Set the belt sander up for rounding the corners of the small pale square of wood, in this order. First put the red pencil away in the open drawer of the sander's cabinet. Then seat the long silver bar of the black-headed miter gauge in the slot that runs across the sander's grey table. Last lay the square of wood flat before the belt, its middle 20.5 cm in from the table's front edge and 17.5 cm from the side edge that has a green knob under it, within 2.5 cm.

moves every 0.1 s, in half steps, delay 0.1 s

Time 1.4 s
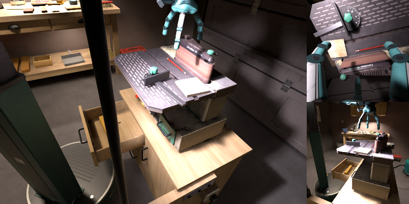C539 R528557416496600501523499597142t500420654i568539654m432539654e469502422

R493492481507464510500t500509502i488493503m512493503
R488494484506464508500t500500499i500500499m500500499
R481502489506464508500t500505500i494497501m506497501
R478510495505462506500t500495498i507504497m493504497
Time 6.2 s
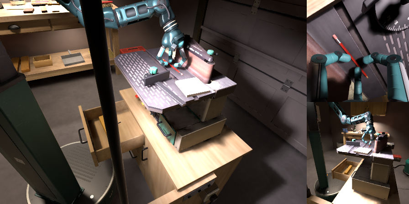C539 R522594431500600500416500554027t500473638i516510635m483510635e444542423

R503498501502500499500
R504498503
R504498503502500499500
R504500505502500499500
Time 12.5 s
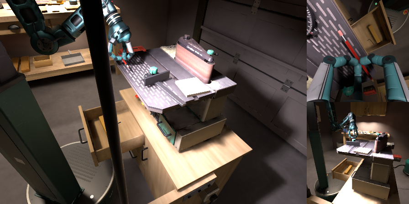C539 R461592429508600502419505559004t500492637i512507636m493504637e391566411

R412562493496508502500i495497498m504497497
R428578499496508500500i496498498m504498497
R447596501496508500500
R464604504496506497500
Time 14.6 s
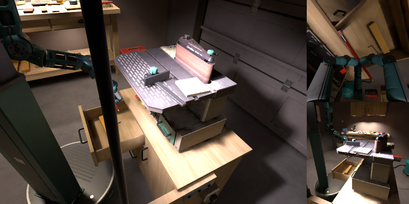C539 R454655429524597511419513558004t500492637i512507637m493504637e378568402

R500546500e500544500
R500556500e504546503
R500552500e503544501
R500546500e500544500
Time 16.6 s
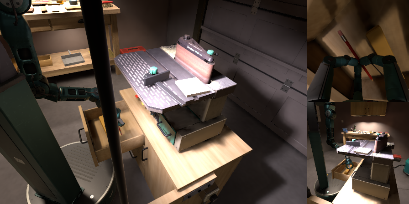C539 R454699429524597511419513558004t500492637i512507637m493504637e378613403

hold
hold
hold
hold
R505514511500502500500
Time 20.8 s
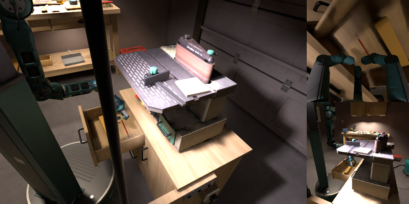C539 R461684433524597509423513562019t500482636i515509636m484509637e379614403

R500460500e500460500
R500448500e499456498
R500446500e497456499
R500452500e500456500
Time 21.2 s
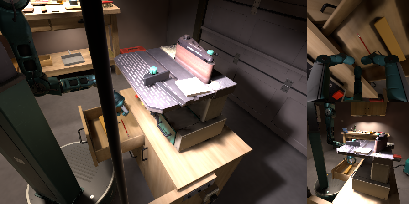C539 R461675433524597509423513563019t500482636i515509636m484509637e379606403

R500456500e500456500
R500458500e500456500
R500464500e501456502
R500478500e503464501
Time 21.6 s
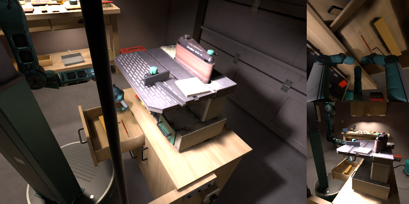C539 R461666433524597509423513562019t500482636i515509636m484509637e379597403

hold
hold
hold
hold
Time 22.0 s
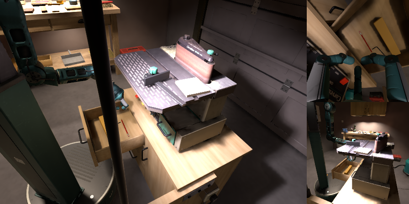C539 R461665433524597509423513562019t500482636i515509636m484509637e380595404

R499498498t500499500i501501500
R497486484501502502500t500494500i506503500m495503500
R494470465501504506500t500490501i509505500m491505500
R489450443500506509500t500492500
R484434430499506512500
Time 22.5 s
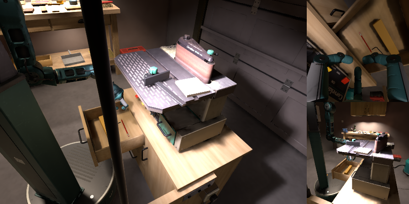C539 R460661428522597509424511564034t500474637i522512636m479512636e376594403

R485420425499502512500
R488414428500500509500
R492408433499498507500
R498406439498496505500
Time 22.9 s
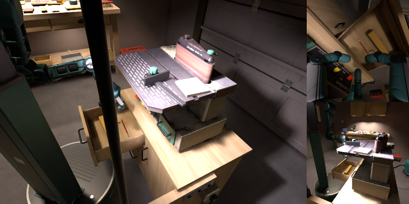C539 R457643412515598509424505565040t500472636i524514636m476514637e371594405

R503400445499492503500
R505398451499492503500
R511396457498490501500
R518396463497488499500
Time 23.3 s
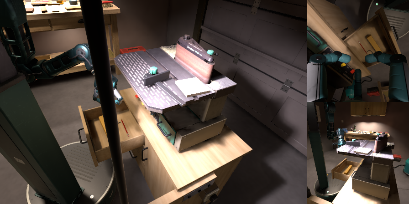C539 R457624403513599510421504562040t500472636i524514636m476514637e377595409

R527394469495488498500
R537396476494488496500
R550400483492490497500
R560406487492490497500
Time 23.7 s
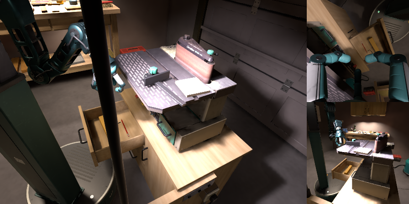C539 R464603397515599507417509554040t500472636i524514636m476514637e398595407

R573414494491490500500
R581422499492492502500
R590432508493492503500
R596442512494492507500
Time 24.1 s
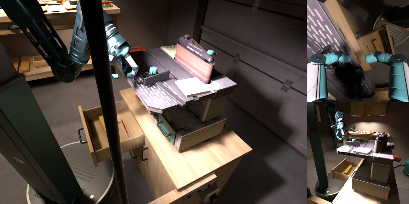C539 R479586396515599502413512549040t500472636i524514636m476514637e425586406

R600460519495492513500
R597476523497494517500
R577492523499494516500
R553502519501496511500
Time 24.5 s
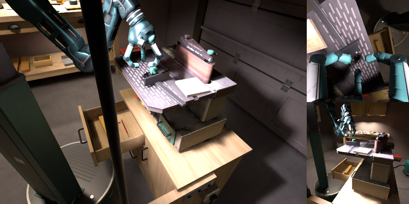C539 R498579400504600500410504544040t500472636i524514636m476514637e443574408

R528504511501498506500
hold
hold
hold
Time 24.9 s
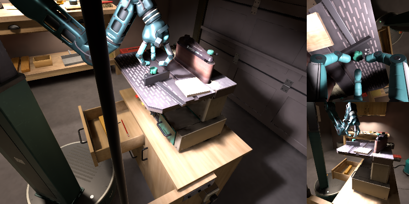C539 R503579402500600500409499542040t500472636i524514636m476514637e445572409

R500516500t500502500i498499500m502499500
R499532503499498498500t500503500i497498499m503498499
R499538503t500502500i498499500m502499500
R498534501t500502499i498499499m502499499
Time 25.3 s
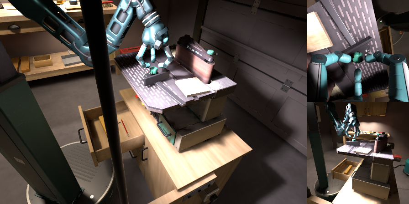C539 R503583402500600500409500542035t500474636i522513636m478513636e442575409

R500528500t500500501i500500501m500500501
R500524500
R500514500t500499500m499500500
hold
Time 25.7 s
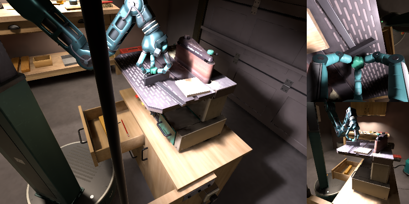C539 R503588402501600500409501541034t500475635i522513637m478513637e440577409

hold
Rt500499502
Rt500501502i497498499m502499500
Rt500503502i495497500m504498500
Rt500503502
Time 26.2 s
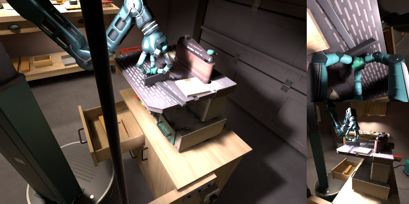C539 R503588402501600500409501541030t500477635i520511637m479512636e440577409

Rt500503501i498499500m499500500
Rt500502501i500500499m499500500
Rt500499500i496498497m504498498
Rt500504497i488493493m512493493
Rt500509495i482490488m518490488
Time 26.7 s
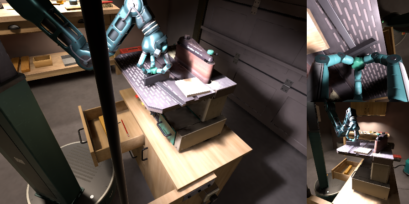C539 R503588402501600500409501541026t500479634i518510636m480511636e440577409

R498502501t500511494i482489487m518490487
R500490500
R500478500
R500468500
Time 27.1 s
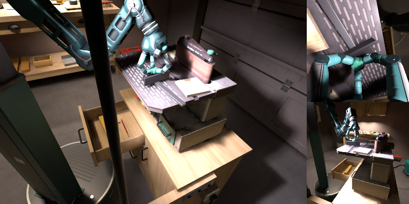C539 R503587402500600500409500541026t500480635i518510636m481511636e441576409

R498468501
R500478500
R500486500
hold
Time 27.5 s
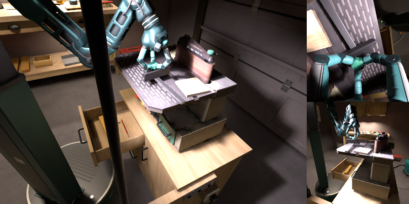C539 R503583402500600500409500541026t500480635i518510637m481511636e443574409

hold
R497494521499502498500
R493488545498504496500
R487486575500504496500
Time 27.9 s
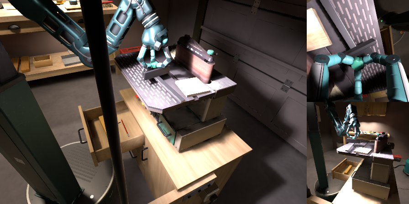C539 R503582406501600500410501543025t500480635i518510637m481511636e443574411

R485488594500506496500
R484492603502506495500
R487494604503506496500
R489496603503506496500
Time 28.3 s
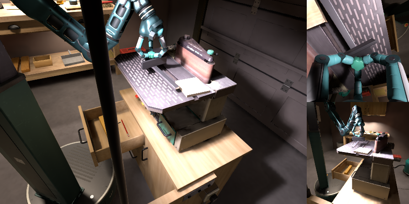C539 R500580426504600502411503546026t500480635i518510637m481511636e441574422

R492496604502506495500
R492498604504506494500
R492498604503506492500
R493502603501504493500
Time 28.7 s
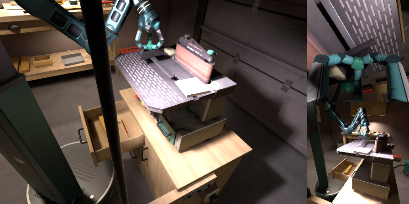C539 R498580447508600504414505550025t500480635i518510637m481511636e439573434

R495504597502504495500
R497506577503502496500
R498506552503502496500
R499502527t500511492
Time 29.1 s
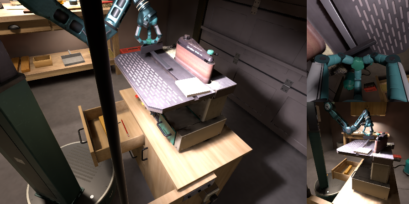C539 R497582463511599505415507552025t500480635i518510637m481511636e436571442

hold
hold
hold
hold
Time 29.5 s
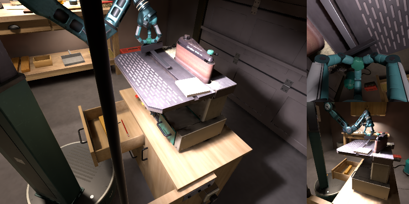C539 R497582465511599505415507552025t500480635i518510637m481511636e436571443

R497510499501502497500
R497522499
R497524499499502498500
R500518500499502498500
R500514500
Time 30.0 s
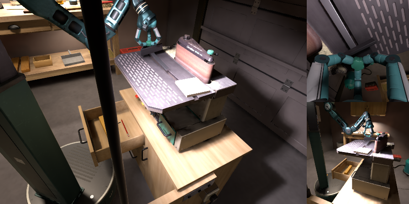C539 R497586464512599506416507554025t500480635i518510637m481511636e434573442

R497514499
R496510500
R495504498
R495502498
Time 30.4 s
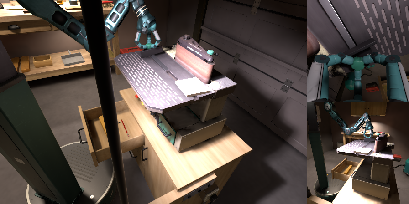C539 R497588464513599506416508554025t500480635i518510637m481511636e433574441

R497504499499500503500
R500504500498500505500t500510493i481489485
R503502501497500508500
R503502501495500509500
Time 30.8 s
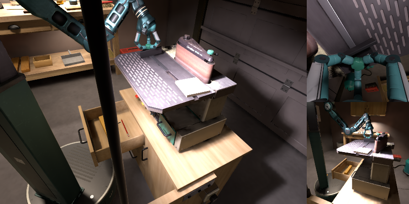C539 R497590464509599504416506553025t500480635i518510637m481511636e434574441

R504504500495500509500
R505504502495500509500
R504502503496500506500
R503500501497500504500
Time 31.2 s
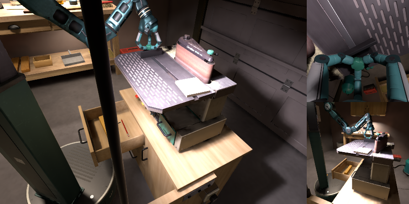C539 R497591465503600501415502553025t500480635i518510637m481511636e436571443

hold
hold
hold
R500502500t500505497i490494493m510494494
Rt500500499i499500500m501500500
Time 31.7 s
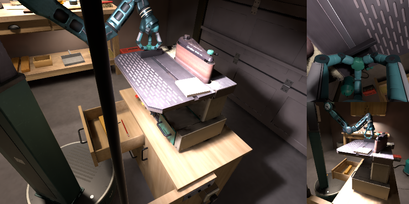C539 R497591465502600500415502553026t500480635i518510637m481511636e436571443

Rt500499500i501500500m499500500
Rt500498500i501501500m499501500
Rt500498500i502501500m498501500
Rt500497500
hold
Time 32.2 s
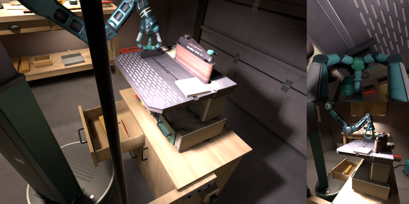C539 R497591465503600500415502553031t500477634i520512637m478513636e436571443

Rm500500499
R500488500t500498501m501500500
R500468500
R510454484501502502500
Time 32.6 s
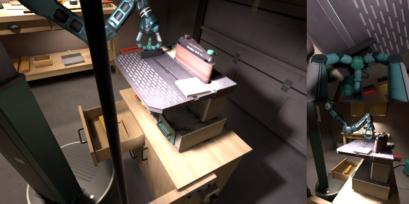C539 R497588465503600500415502553032t500475635i521512637m479512636e437570443

R522456454t500500501i501501500
R536468423501504502500i501501499
R545482403500506500500t500500501
R550494396500506500500
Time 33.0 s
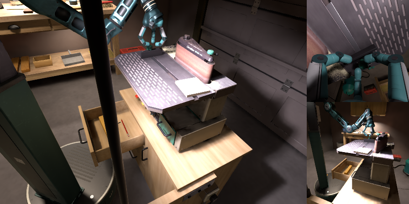C539 R505581449502600501417501556033t500475636i522512636m479512636e444567438

R551502394500504500500
R550508396500504500500
R550508396500506500500
R551508394
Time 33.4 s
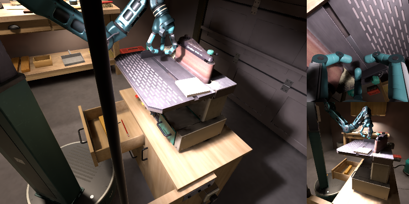C539 R515582430501600501419500558033t500475636i522513636m479512636e450565426

R551506394498506501500m499500500
R550506395
R550506395500506500500
R549508397
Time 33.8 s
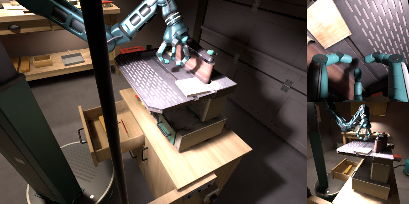C539 R527584406500600501421499562033t500475636i522513636m478513636e455561414

R548508400499506498500
R541506414
R531502434499504498500
R519500460
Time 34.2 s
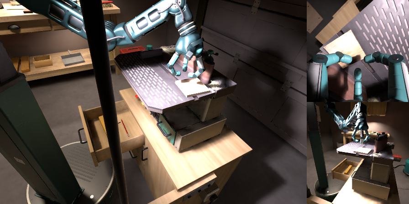C539 R534585390500600501423499564034t500475636i522513636m478513636e460554405

hold
R501500497
hold
hold
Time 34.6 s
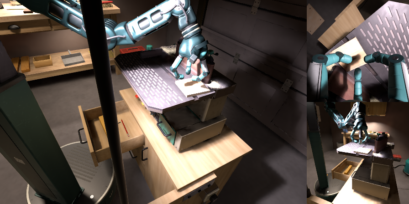C539 R535585389500600501423500564034t500475636i522513636m478513636e460553404

Rt500498503i502501503m498501503
Rt500486511i513507511m488507511
Rt500465517i531518517m469518517
Rt500453513i541524513m459524513
Rt500462505i536521504m464521504
